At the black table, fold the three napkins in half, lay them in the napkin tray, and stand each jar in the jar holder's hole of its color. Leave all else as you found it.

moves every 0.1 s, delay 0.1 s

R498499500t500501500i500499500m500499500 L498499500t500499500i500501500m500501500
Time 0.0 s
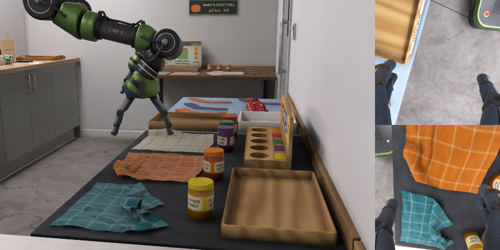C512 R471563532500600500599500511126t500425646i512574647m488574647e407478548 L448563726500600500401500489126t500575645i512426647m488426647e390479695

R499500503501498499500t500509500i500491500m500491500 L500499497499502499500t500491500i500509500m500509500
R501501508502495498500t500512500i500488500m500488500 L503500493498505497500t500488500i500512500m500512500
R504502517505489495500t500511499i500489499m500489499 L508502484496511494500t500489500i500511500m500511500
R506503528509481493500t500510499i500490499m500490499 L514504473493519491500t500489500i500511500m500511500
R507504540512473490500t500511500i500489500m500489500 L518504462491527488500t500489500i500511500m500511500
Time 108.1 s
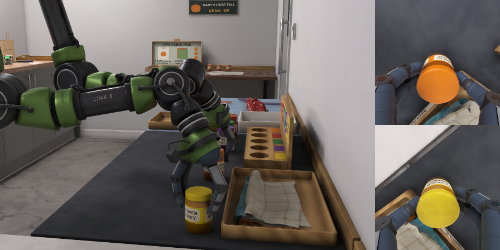C512 R507583455500600500423500563051t500465646i512533647m488532647e407531461 L519583532500600500593500536050t500536646i512469647m488468647e422532557

R499499500t500518496i500488498m500489497 Lt500481495i500510497m500511497
R499495500 L499495500t500483496m500512497
R499490500t500516496i500488498m500488497 L499490501i500513497m500514497
R498480499m500487497 L498480501t500485497
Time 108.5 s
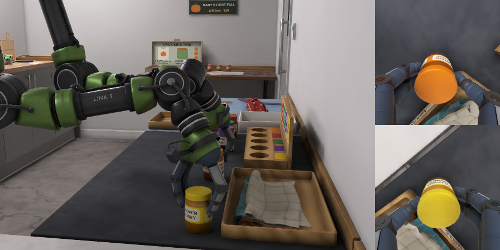C512 R507582455500600500423500563048t500468645i512533646m488532647e407531461 L519582532500600500593500536048t500532645i512468646m488467647e422532557

R497470498 L498470501
R494458494 L497459501500501500500
R492452490 L496452501
R490451486501501500500 L495451502
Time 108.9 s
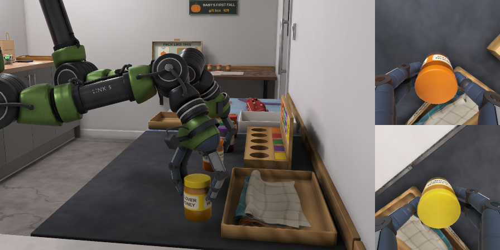C512 R506572454500600500423500563048t500468645i512533646m488532647e407531460 L518572532500600500594500535048t500533645i512468646m488467647e422532557

R489454485 L494454502500501500500
R490463486 L495463502
R491473490 L496473501
R494484494 L497483501
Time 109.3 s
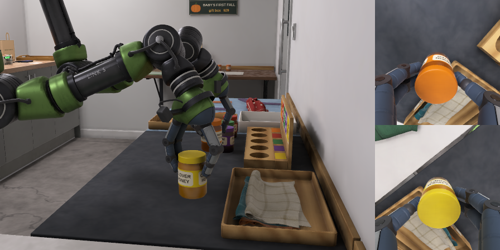C512 R503560450500600501423500564048t500468645i512533646m488532647e407531459 L517560533500600500594500534048t500533645i512468646m488467647e424531557

hold
R498496499
hold
hold
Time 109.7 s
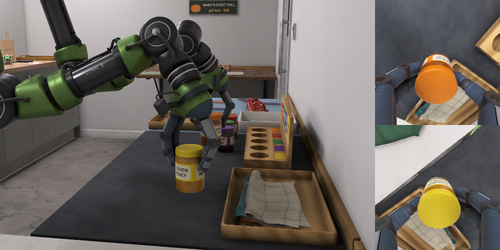C512 R502559449500600501423500564048t500468645i512533646m488532647e407531459 L517559533500600500594500534048t500533645i512468646m488467647e424531557

hold
B501504500
B503511500
B506521500
B508529501
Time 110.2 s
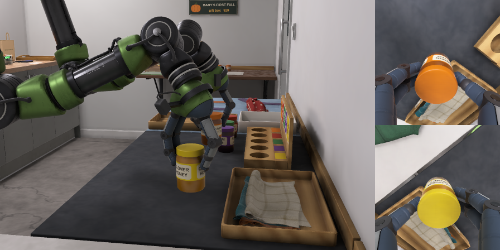C512 R504559452500600501423499564048t500468645i512533646m488532647e409531463 L518558535500600500594500534048t500533645i512468646m488467647e426531560

R501498505499500500500 B510538501
R500498504 B512545501
B515552501
B516557502
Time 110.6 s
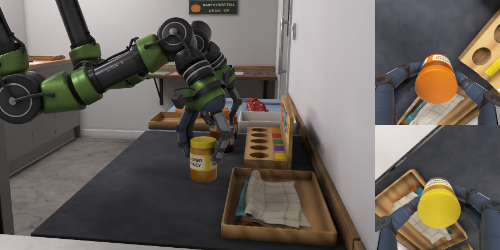C512 R512559470500600500423500564048t500468645i512533646m488532647e417531479 L526559553500600500594500535048t500533645i512468646m488467647e433531577

B517562502
B518566502
B520569501
B520571502
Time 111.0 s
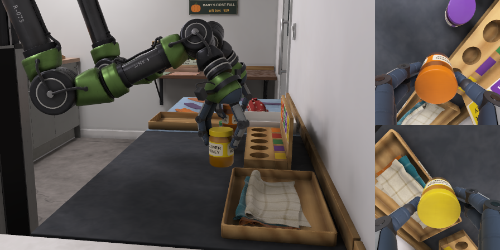C512 R524559495500600500423500563048t500468645i512533646m488532647e428531504 L538558579500600500594500535048t500533645i512468646m488467647e445531602

B520573502
B520573502
B520571501
B519569502
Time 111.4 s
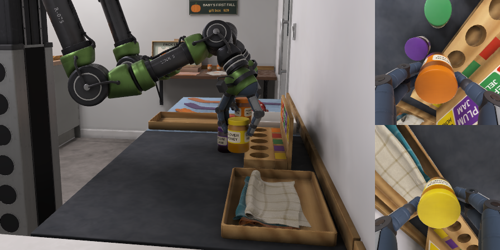C512 R537559524500600500422500563048t500468645i512533646m488532647e442531532 L551559608500600500593500536048t500533645i512468646m488467647e457531630

B518566502
B517562502
B515556501
B514550501
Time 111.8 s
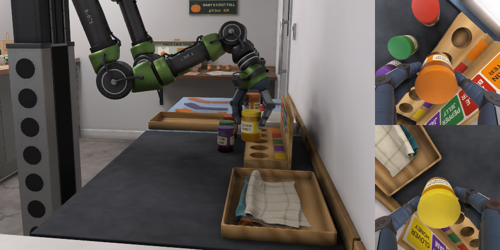C512 R548559549500600500422500563048t500468645i512533646m488532647e453531557 L562559633500600500593500536048t500533645i512468646m488467647e468531655

B512543501
B510535501
B507527501
B505519500
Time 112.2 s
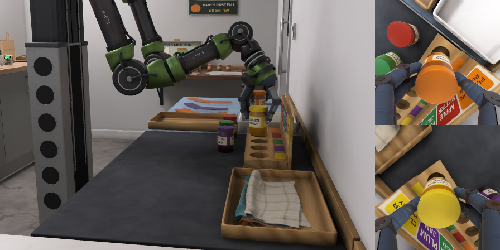C512 R555559564500600500422500562048t500468645i512533646m488532647e459531571 L568559648500600500593500536048t500533645i512468646m488467647e474531669

B503511500
hold
hold
hold
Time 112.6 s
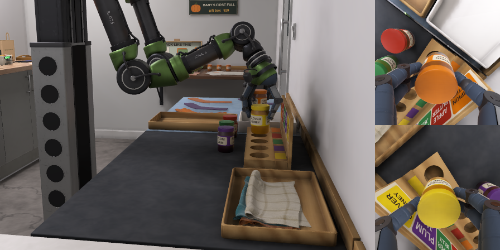C512 R556559566500600500422500562048t500468645i512533646m488532647e460531574 L569559650500600500593500536048t500533645i512468646m488467647e476531672

hold
hold
hold
R499501500 L499501500
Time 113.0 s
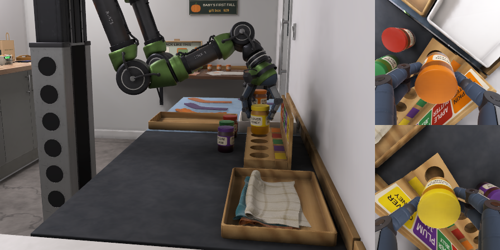C512 R556559566500600500422500562048t500468645i512533646m488532647e460531574 L569559650500600500593500536048t500533645i512468646m488467647e476531672

R499505498 L499505498
R499511495 L500511495
R499517493 L501517493
R500521492500501500500 L501522492
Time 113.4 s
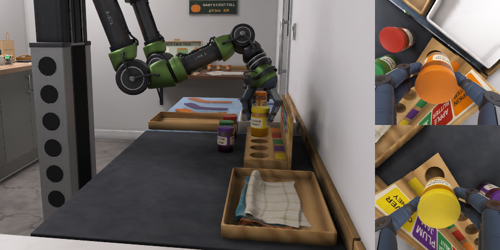C512 R556562565500600500422500562048t500468645i512533646m488532647e460531574 L569561649500600500593500536048t500533645i512468646m488467647e475531672

R500523492 L501523492500501500500
R500520493 L501520493
R499514495 L501514494
R499508497 L500508497
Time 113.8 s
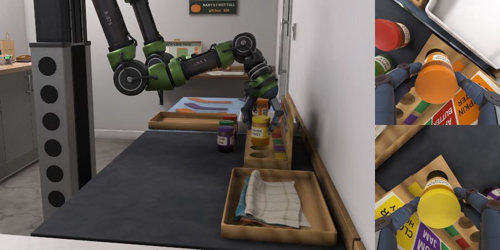C512 R557568563500600500422499563048t500468645i512533646m488532647e458532573 L570568647499600500593501536048t500533645i512468646m488467647e475531671

hold
hold
hold
hold
L499499500
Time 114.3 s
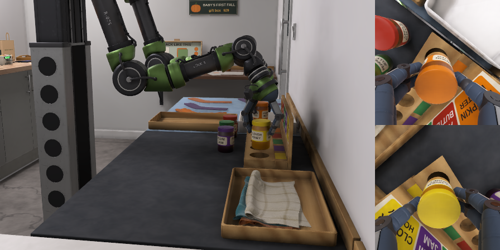C512 R557569562500600500422500563048t500468645i512533646m488532647e458532573 L570570646500600500593500536048t500533645i512468646m488467647e475531671

R498501500 L498501500
R498503499 L498503500
R497505499 L497505500
R497506498 L498505500
R497506499 L498506500
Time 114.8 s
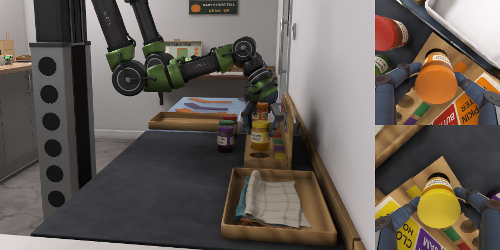C512 R556571562500600500422500563048t500468645i512533646m488532647e457532573 L570571646500600500593500536048t500533645i512468646m488467647e474531672

R497506499 L498506501
R498506499 L497506501
R498506499 L497506501
R498506499 L498506500
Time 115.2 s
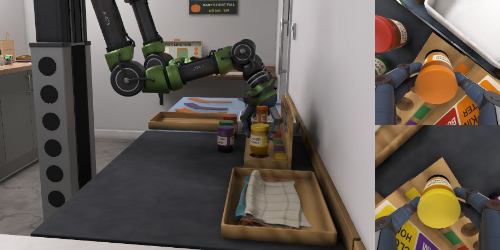C512 R556573562500600500422500563048t500468645i512533646m488532647e457532573 L569573646500600500593500536048t500533645i512468646m488467647e473532672

R498506500 L498507500
R499507500 L499507500
R499507500 L499507500
R499507500 L499507500
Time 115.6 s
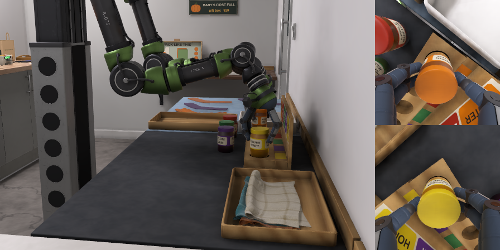C512 R556576562500600500422500563048t500468645i512533646m488532647e456533573 L569576646500600500593500536048t500533645i512468646m488467647e473532672

R499507500 L499507501
R499507500 L499507501
R499507501 L499507501
R499506501 L499506500
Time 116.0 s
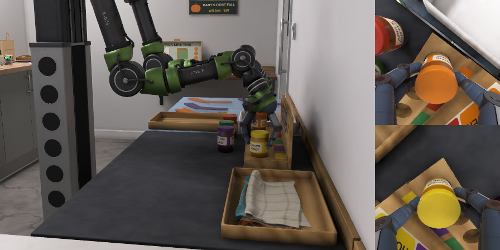C512 R556579561500600500422500563048t500468645i512533646m488532647e456533573 L569579646500600500593500536048t500533645i512468646m488467647e473532672

R499506501 L499506500
R499506500t500514497i500486497 L499506500
R499507500 L499507500
R499507500 L499507500
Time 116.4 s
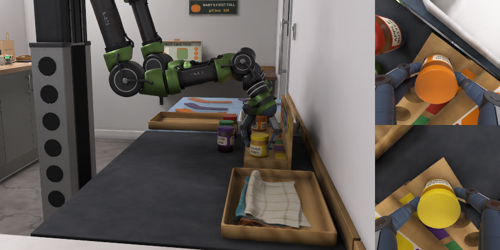C512 R556581562500600500422500563048t500468645i512533646m488532647e456533573 L569581646500600500593500536048t500533645i512468646m488467647e473532672

hold
R499498500 L499498500
hold
R499498500
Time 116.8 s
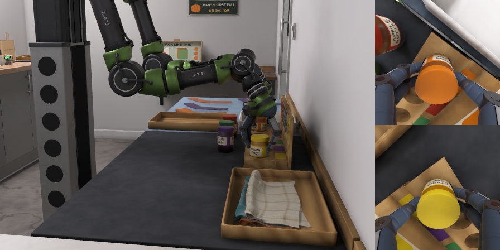C512 R556581562500600500422500563048t500467645i512532646m488532646e456533573 L569581646500600500593500536048t500533645i512468646m488468646e473532672

L499499500
hold
hold
Ri500488498m500488498 Lt500486497i500511498m500513497
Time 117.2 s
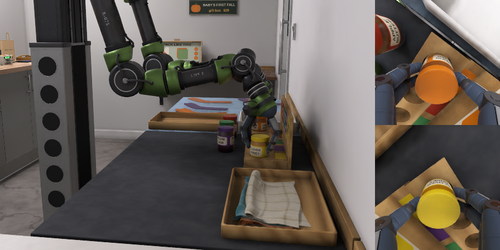C512 R556581562500600500422500563048t500467645i512532646m488532646e456533573 L569581646500600500593500536048t500533645i512468646m488468646e473532672

R499500500t500507499i500494499m500494499 Lt500493499i500506499m500506499
R499500500t500499500i500501500m500501500 Lt500501500i500499500m500499500
Rt500498500i500501500m500501500 Lt500502500i500498500m500498500
Rt500497500i500503500m500503500 Lt500503500i500497500m500497500
Rt500497500i500504500m500504500 L499500500t500503500i500497500m500497500
Rt500494500i500506500m500506500 Lt500505500i500495500m500495500
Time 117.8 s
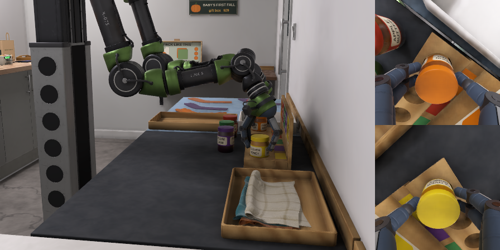C512 R556581561500600500422500563054t500464645i512536646m488535647e456533573 L569581646500600500593500536054t500536645i512465646m488465647e473532672

Ri500504500 Li500495500
Rt500497500
hold
hold
R499496500 L499496501
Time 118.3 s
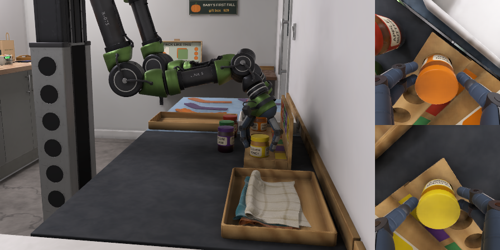C512 R556581561500600500422500563063t500460645i512539646m488539647e456533573 L569581646500600500593500536062t500540645i512461646m488461647e473532672

R499492500 L499492501
R499484501 L498483501
R498476502 L496475500500501500500t500501500m500499500
R495470508500497500500 L488469501500503500500t500506500i500495500m500494500
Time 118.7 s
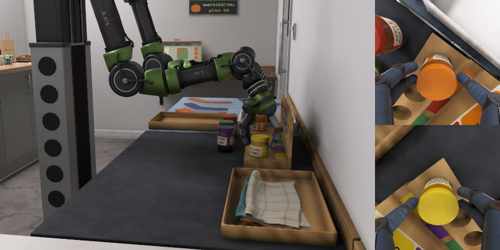C512 R555578562500600500422500563063t500460645i512539646m488539647e456533573 L569578646500600500593500536062t500540645i512461646m488461647e473532672

R490468515500495500500t500499500i500501500 L478468502500506500500
R483473527500491500500t500495500i500506500m500505500 L464474504500509500500m500496500
R476481538500487500500t500495500 L450482506500513500500
R471489548500484500500 L443490507500515500500
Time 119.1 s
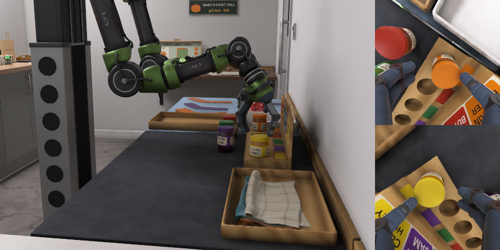C512 R552569568500600500418500557070t500456645i512543646m488543647e453533574 L561569647500600500596500528073t500546645i512456646m488456647e466534675

R468495554500481500500 L441495507500516500500
R467498557500481500500 L450497506500514500500
R466499558500480500500 L462499505500510500500
R468500555500481500500 L476499503500507500500
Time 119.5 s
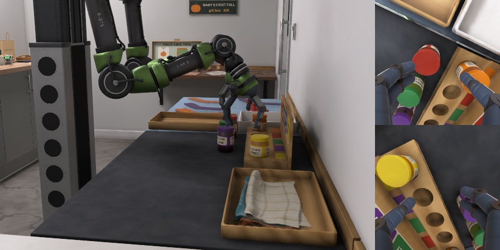C512 R542568585500600500408500540073t500455645i512545646m488544647e444535575 L545568649500600500599500513073t500546645i512456646m488456647e451536681

R470500551500482500500 L487500501
R475500542500486500500
R481500531501489500500
R487499520 L498499500
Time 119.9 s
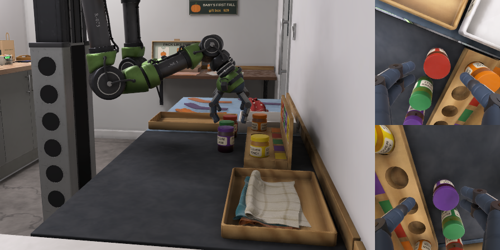C512 R535568599500600499403501524073t500455645i512545646m488544647e439535575 L542568650500600500600500510073t500546645i512456646m488456647e448536682

R493499511501496500500
R496499505
hold
hold
